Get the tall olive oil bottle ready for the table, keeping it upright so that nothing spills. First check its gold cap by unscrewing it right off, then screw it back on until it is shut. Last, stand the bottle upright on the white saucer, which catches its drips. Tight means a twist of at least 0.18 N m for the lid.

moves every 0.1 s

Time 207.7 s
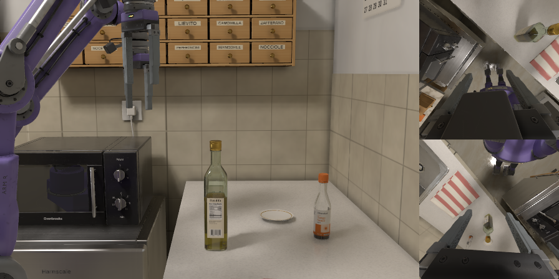C509 R465505483500600500429500571080e412503434 L452524550500600500571500429080e384518513

hold
R500496500e500496500 L501496500e497492499
R501489501e498489499 L501488501e488478495
R501484501e494481495 L502482502e478462491
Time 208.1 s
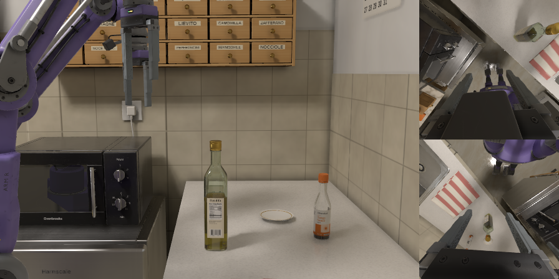C509 R464502483501600500429500571080e413502435 L451520550500600500571500429080e384516513

R501486502500500500500e491480492 L502484502500500500500e474458489
R501496501e492489492 L501497501e478473490
L498502498
hold
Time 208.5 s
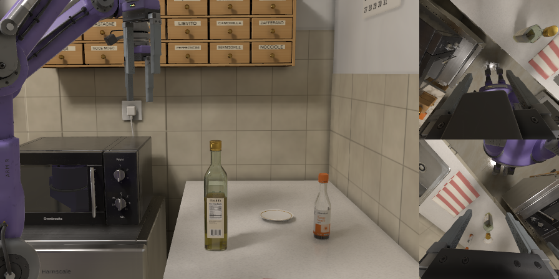C509 R465500484500600500429500571080e409496432 L452519550500600500571500429080e375504509

hold
hold
R502500503500505500500 L505504502501501499500
R501501502500512501500 L505508500502503497500
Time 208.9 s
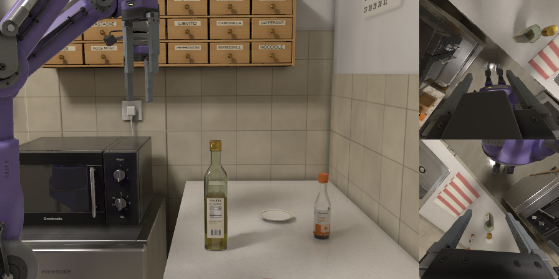C509 R465500484500600500433500575080e410497432 L453520550501600501570500428080e375504509

R499500499500521501500 L505513496505505494500
R499499498500529500500 L508519494507507492500
R499499499500532500500 L511525494509509490500
R501500501500532500500 L514529494510511488500
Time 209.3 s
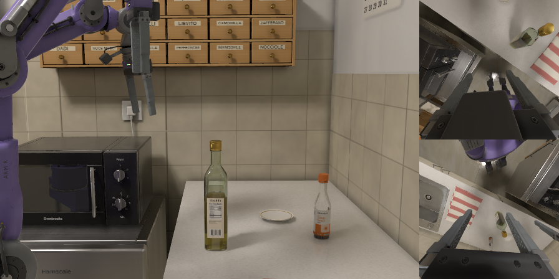C509 R464500483500600500470500596080e410497432 L457529548515598512561500421080e361499501

R501500501500532500500 L514530493509511487500
R500500500500533500500 L513529493509511487500
R499500500500533500500 L514528492508511486500
R500500500500532500500 L515528491507511485500
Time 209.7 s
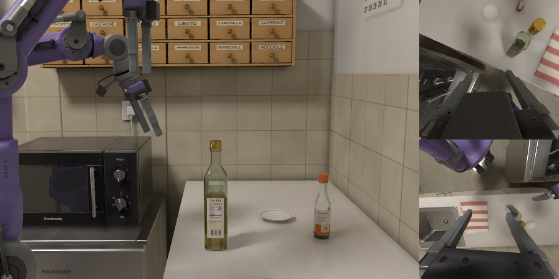C509 R464500483500600500520500598080e410497432 L463542545537591519546500411080e346497495

R500500500499532500500 L514528492507511485500
R500500500499533500500 L514528492507511486500
R500500500500532500500 L515528491505511485500
R500500500500532500500 L515528490505511485500
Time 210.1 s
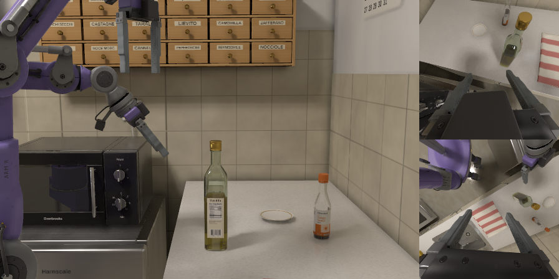C509 R464500483500600500563500577080e410497432 L469555541560578519531500405080e336497491

R500500500500533500500 L513528490504511485500
R500500500500532500500 L513528490503511485500
R500500500500532500500 L513527490503511484500
R501500500500532500500 L514527489503511484500
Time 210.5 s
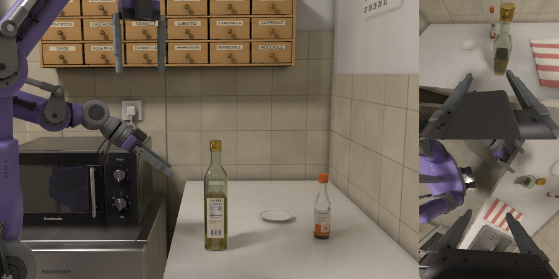C509 R464500483500600500593500538080e410497432 L475567536579560512515500401080e335497490

R501500500500532500500 L513527489502511485500
R500500501500533500500 L513526490501510485500
R500500501500533500500 L511524491500509486500
R500500500500532500500 L509521491500509488500
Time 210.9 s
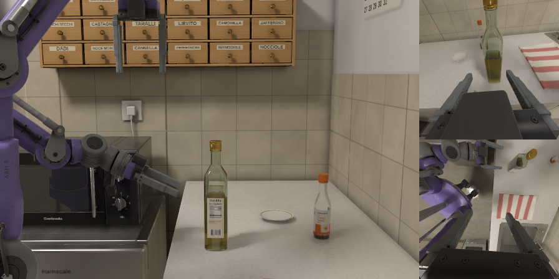C509 R465500483500600500599500489080e410497433 L480578532591541500500500400080e346497495

R500500500500532500500 L507515493500507491500
R500500500500531500500 L504509495500504495500
R500500500500524500500 L502504497500502498500
R500500499500516500500 L500502499500501499500
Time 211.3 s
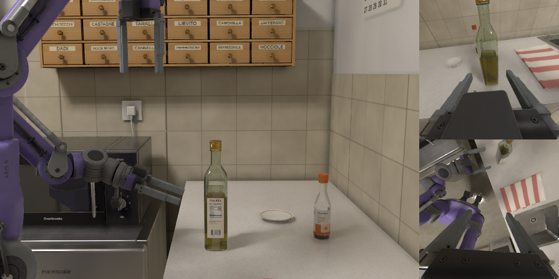C509 R465500483500600500587500451080e410497432 L482582530594534495495500400080e355498499

R500500500500508500500 L500501500
hold
R500500500
hold
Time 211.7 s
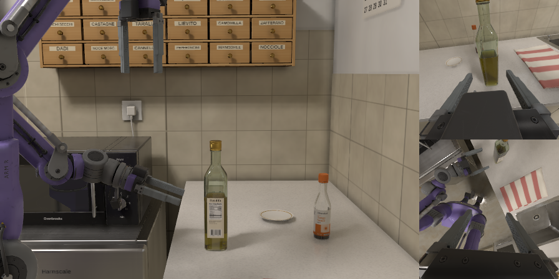C509 R465500483500600500585500447080e410497432 L482582530594534495495500400080e356498499

R500501500 L501499500
R503503504 L506500499500499500500
R508507509 L513501498500498500500
R515514516 L526502497500498500500
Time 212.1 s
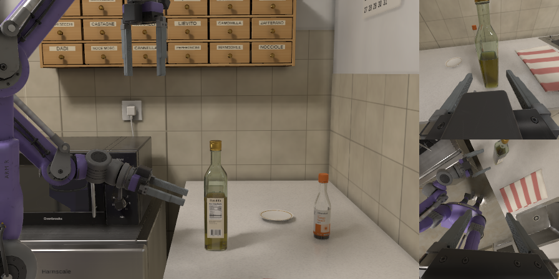C509 R467502486500600500585500447080e411497433 L486582530594534497497500400080e357498500

R521520523 L537503498500497500500
R526526529 L543504498
R530529533 L544503499
R531530535 L538502499
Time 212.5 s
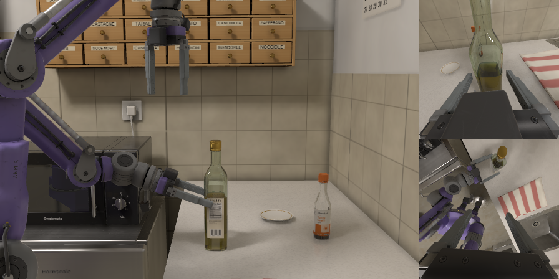C509 R477512497500600500585500447080e415498437 L502583529594534499499500400080e370501504

R530530535 L530502500
R530530534 L519501500
R530529534 L509500500500500500460
R530529535 L503500500500500500460
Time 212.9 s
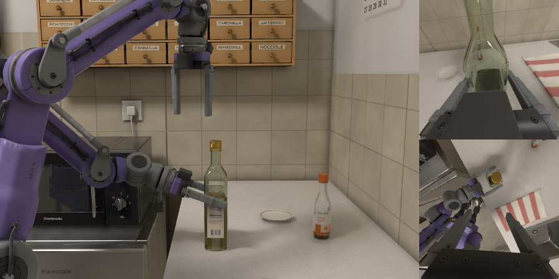C509 R492527514500600500585500447080e424500447 L512584529594534499499500400080e376504505

R529529534 L501500500500500500460
R527527530 L500500500500500500460
R523523526 L499500500500500500460
R517516519 L499500500500500500490
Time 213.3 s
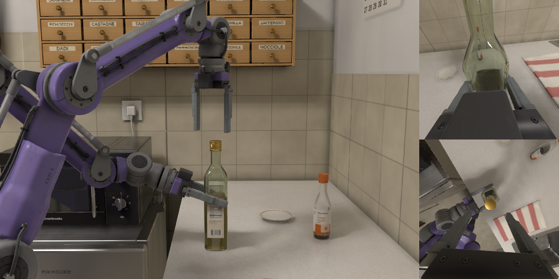C509 R503538527500600500585500447080e435507457 L512584529594534499499500400062e376504505

R510510511 L499500500500500500490
R504504505 L499500500500500500490
R501501501
hold
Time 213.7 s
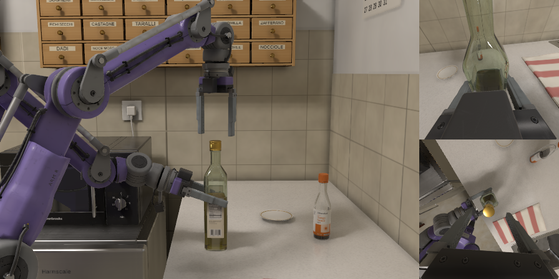C509 R505540529500600500585500447080e437509460 L512584529594534499499500400062e376504505

L500500500
hold
hold
R499504500500500500464
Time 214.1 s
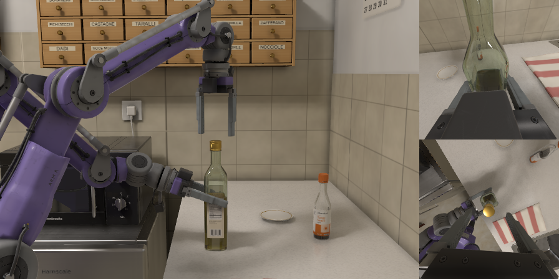C509 R505540529500600500585500447080e437508460 L512584529594534499499500400062e376504505

R499510500
R499516500
R499520499
R499517499
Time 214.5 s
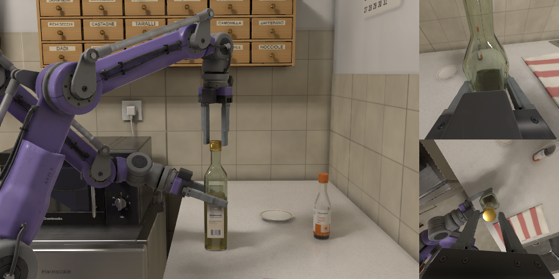C509 R504547529500600500585500447044e434506457 L512584529594534499499500400062e376504505

R500511500
R500505500
hold
R500500500
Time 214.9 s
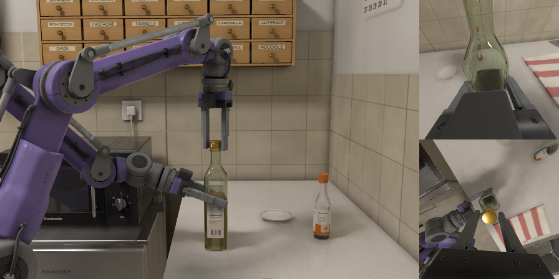C509 R504549528500600500585500447044e433506456 L512584529594534499499500400062e376504505

R500500500500500500460
R500500500500500500460
R500500500500500500460
R500500500500500500460
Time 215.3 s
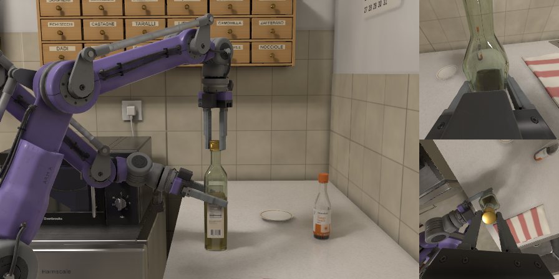C509 R504549528500600500585500447032e434506456 L512584529594534499499500400062e376504505

hold
hold
hold
hold
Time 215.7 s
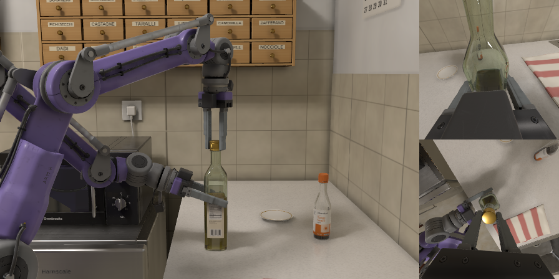C509 R504549528500600500585500447032e434506456 L512584529594534499499500400062e376504505

R500500501500491500500
R500500501500479500500
R500500500500464500500
R500500500500451500500
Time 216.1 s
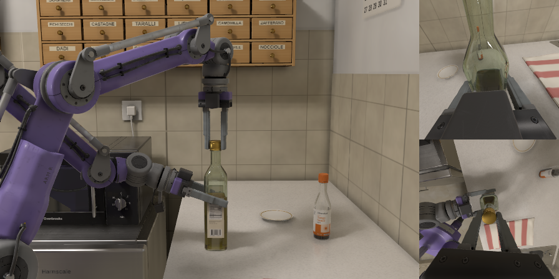C509 R504549528500600500599500484032e434506456 L512584529594534500500500400062e376504505

R500500500500446500500
R500500500500445500500
R500500501500445500500
R499500501500445500500
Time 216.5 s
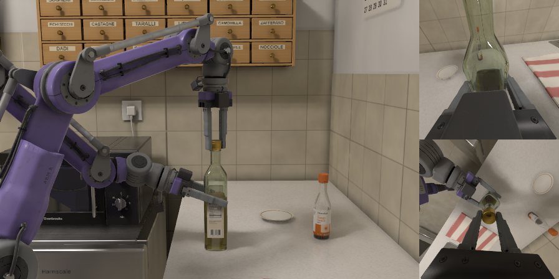C509 R504549529500600500578500562032e434506456 L512584529594534499499500400062e376504505

R499500500500445500500
R499500500501445500500
R500500500500445501500
R500500500500445501500
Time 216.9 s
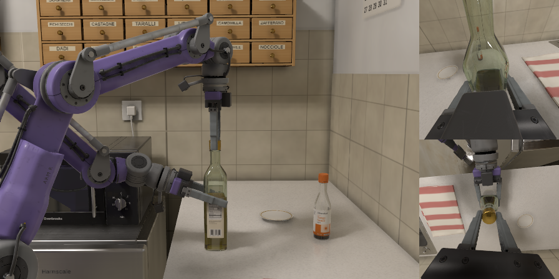C509 R504549529500600500507500600032e434506456 L512584529594534499499500400062e376504505

R500500501500446501500
R499500500500446500500
R499500500500445500500
R499500499500445501500
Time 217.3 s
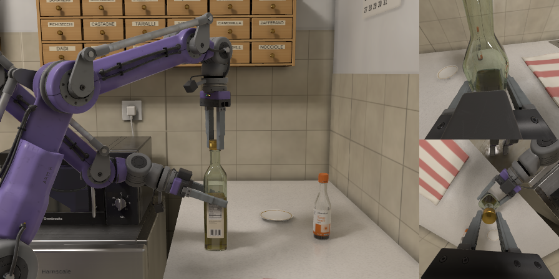C509 R504549529501600500432501573032e434506456 L512584529594534499499501400062e376504505

R500500500500445501500
R500500500500445501500
R499500500500445501500
R499500499500445500500
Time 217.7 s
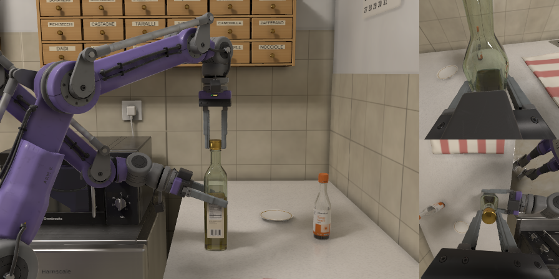C509 R504548529501600500400501499032e434506457 L512584529594534499499500400062e376504505

R499500499500445500500
R500500499500446501500
R500500500499446501500
R500500500499445500500
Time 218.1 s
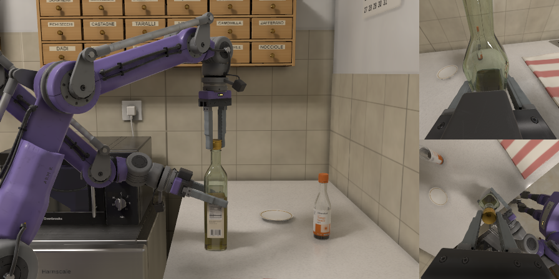C509 R504548529500600500433500426032e434506457 L512584529594534499499500400062e376504505

R500500499500445500500
R500500499500445500500
R500500500500445500500
R500500500500448500500
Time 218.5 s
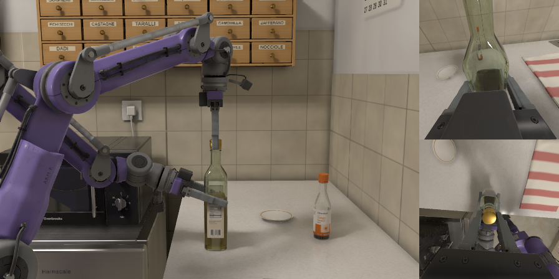C509 R504548529500600500509500400032e434506456 L512584529594534499499500400062e376504505

R500499500500459500500
R500498500500473500500
R500489500500486500500
R500480500
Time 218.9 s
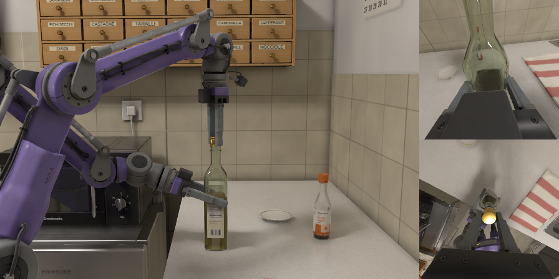C509 R504545529500600500543500409032e434506457 L512584529594534499499500400062e376504505

R500478500
R500481500
R500488500
hold
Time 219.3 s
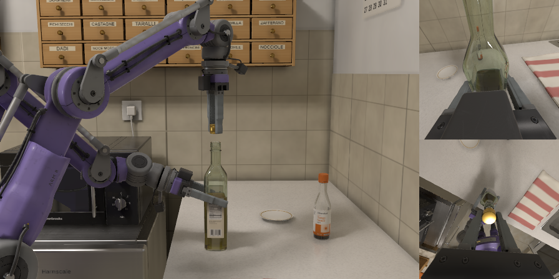C509 R504538529500600500542500409032e437509460 L512584529594534499499500400062e376504505

hold
hold
R500510500
R500520500
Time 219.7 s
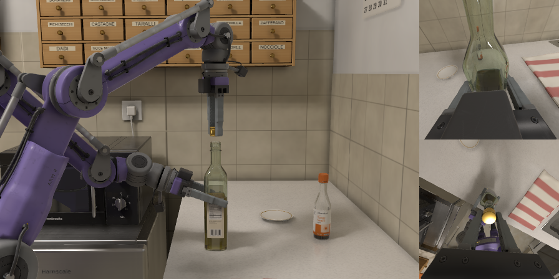C509 R504541529500600500542500409032e436508459 L512584529594534499499500400062e376504505

R500522500
R500519500
R500514500
R500508500500502500500
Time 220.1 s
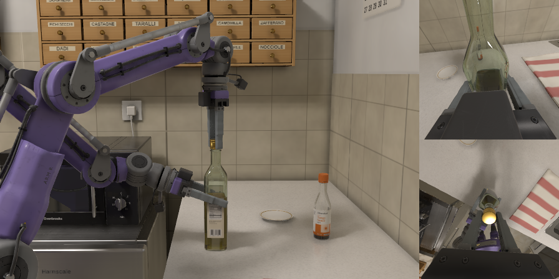C509 R504548529500600500542500409032e434506457 L512584529594534499499500400062e376504505

R500503500500513500500
R500503500500527500500
R500503500500541500500
R501503500499550500500
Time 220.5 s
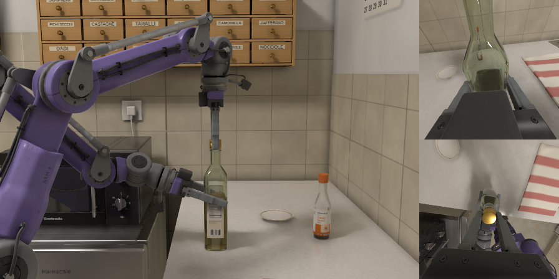C509 R504548529500600501506500400032e433506456 L512584529594534499499500400062e377504505

R501503500499555501500
R501503500500556501500
R500502500499556500500
R500502500499556501500
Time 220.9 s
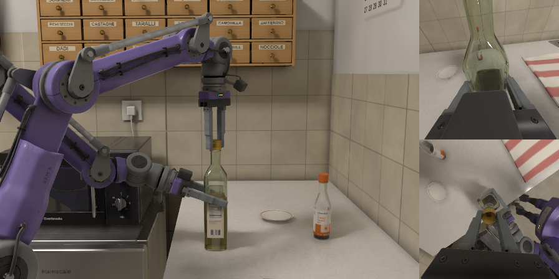C509 R504548529501600500431501427032e433506456 L512584529594534499499501400062e376504505

R500502500500556501500
R500502499500556501500
R500502499500555501500
R500502500499555501500
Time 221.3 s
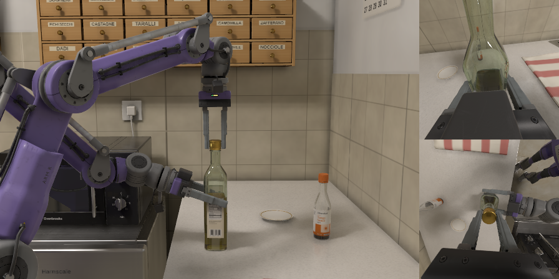C509 R504549529501600500401501512032e433506456 L512584529594534499499501400062e376504505

R500502500499556501500
R500502500500556501500
R500502500500556501500
R499502500500556501500
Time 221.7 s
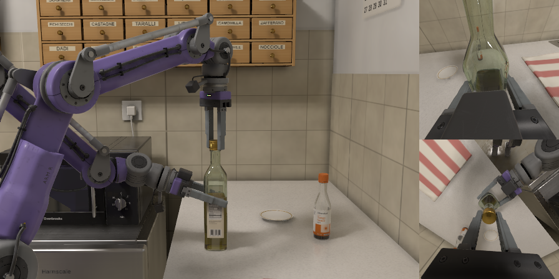C509 R504549529501600500442500582032e434506456 L512584529594534499499501400062e376504505

R499502500500556501500
R499502500500556501500
R500502500500556501500
R500502500500556501500
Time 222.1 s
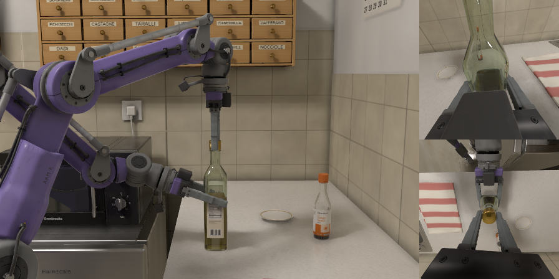C509 R504549529500600500522500598032e434506456 L512584529594534499499500400062e376504505

R499502500500556500500
R499502500500555500500
R499501501500555500500
R500501501500554500500
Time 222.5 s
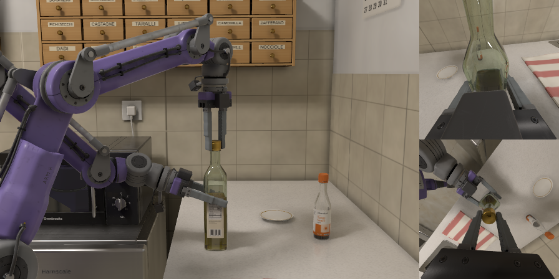C509 R504549529500600500586500551032e434506456 L512584529594534498498500400062e376504505

R500501500500547500500
R500501500500536500500
R500501500500521500500
R500501500500509501500
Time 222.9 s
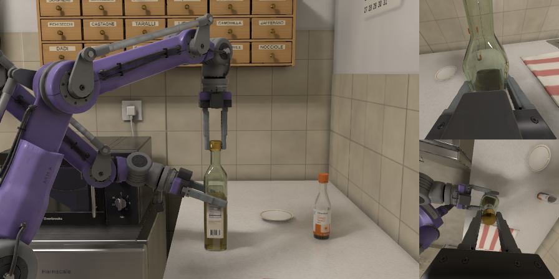C509 R504549529500600500599500513032e433506456 L512584528594534497496501400062e377504505

hold
hold
R500501499500503500529
hold
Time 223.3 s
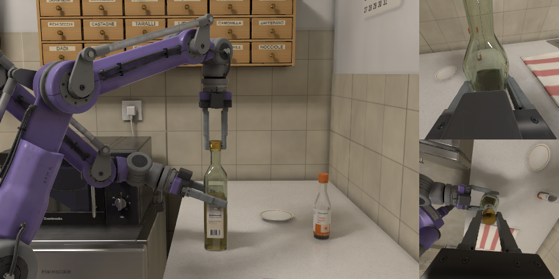C509 R504549529500600500599500512040e434506456 L512584529594534498497500400062e377504505

R500501500
hold
hold
hold
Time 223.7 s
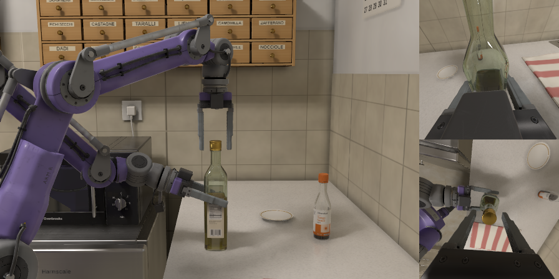C509 R504549529500600500600500510061e434506456 L512584529594534499499500400062e376504505

R500499500500500500520
R500493499
R499485499
R495475495 L500498500
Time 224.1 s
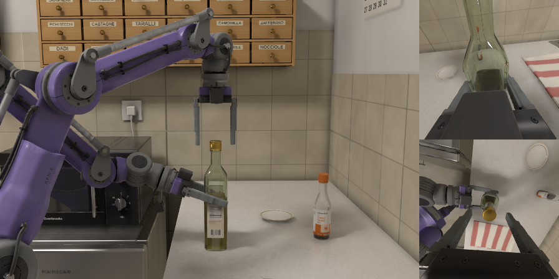C509 R504545528500600500600500510080e434506457 L512584529594534499499500400062e376504505

R491470491 L500496500
R489476490 L499491500
R490486491 L499486499
R494494494 L499485500
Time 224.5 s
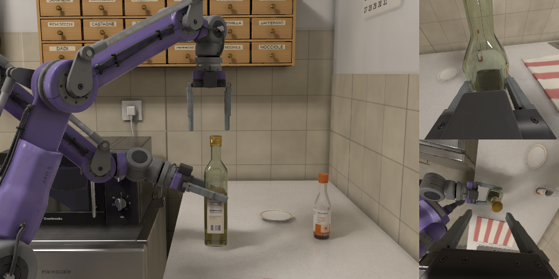C509 R500536524500600500600500510080e433505456 L512580529594535499499500400062e374503504

L499486500
R500500500 L499491500
hold
hold
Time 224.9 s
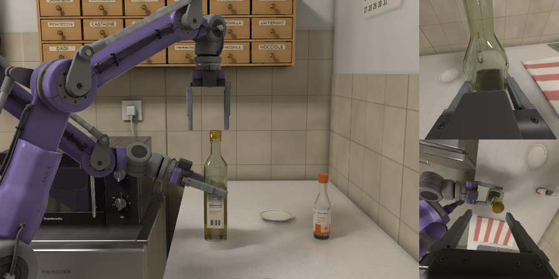C509 R500536524500600500600500510080e432505455 L512577529594534499499500400062e372502504

hold
L503499504500499500500
L508499510500498500500
L515498518500497500500
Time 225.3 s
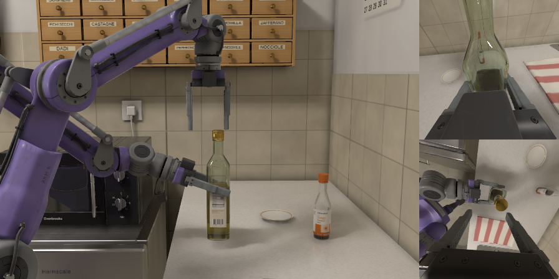C509 R500536524500600500600500510080e433505455 L514577532594534501501500400062e373503504

L520498526500495500500
L526498533500493500500
L531498537500493500500
L533498540500493500500
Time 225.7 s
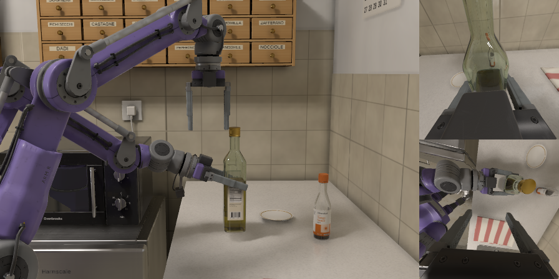C509 R500536524500600500600500510080e432505455 L525577544594534508509500400062e382508508

L532498541500492500500
L532498540500492500500
L532498540500492500500
L532497540500492500500
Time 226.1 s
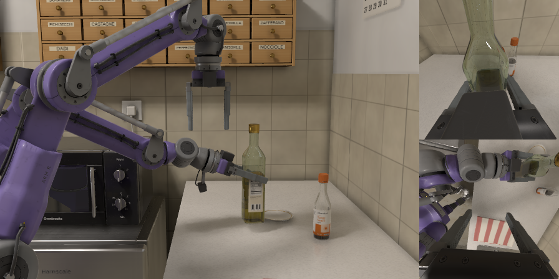C509 R500536524500600500600500510080e432505455 L541577565592535520522500402062e394516514

L532497540500492500500
L531498540500492499500
L530499538500493499500
L525501531500494500500
